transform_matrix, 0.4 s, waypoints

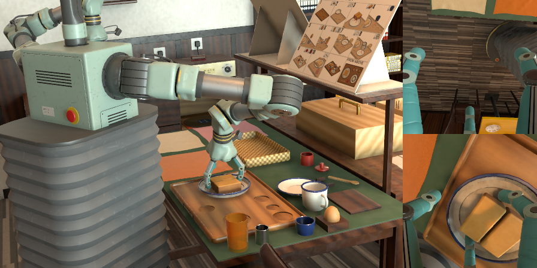R 355 -219 42, 20 26 -95, -51 -80 -32, 99, tips 0 -58 147, 50 28 147, -50 28 147. L 392 344 360, 0 0 -100, 0 -100 0, 142, tips 0 82 147, 71 -41 147, -71 -41 147. Base. Camera -961 -1205 702, 75 60 -30, 61 -79 -6
right matrix: 0.838 -0.508 0.199 0.355 -0.544 -0.798 0.258 -0.219 0.028 -0.325 -0.945 0.042; gripper: 0.099; thumb: 0.000 -0.058 0.147; index: 0.050 0.028 0.147; middle: -0.050 0.028 0.147
left matrix: 1.000 0.000 -0.002 0.392 0.000 -1.000 -0.001 0.344 -0.002 0.001 -1.000 0.360; gripper: 0.142; thumb: 0.000 0.082 0.147; index: 0.071 -0.041 0.147; middle: -0.071 -0.041 0.147
base: 0.000 0.000 0.000

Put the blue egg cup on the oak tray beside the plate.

right matrix: 0.838 -0.508 0.199 0.355 -0.545 -0.798 0.259 -0.219 0.027 -0.325 -0.945 0.046; gripper: 0.102; thumb: 0.000 -0.059 0.147; index: 0.051 0.030 0.147; middle: -0.052 0.029 0.147
left matrix: 1.000 0.000 -0.001 0.393 0.000 -1.000 -0.001 0.343 -0.001 0.001 -1.000 0.364
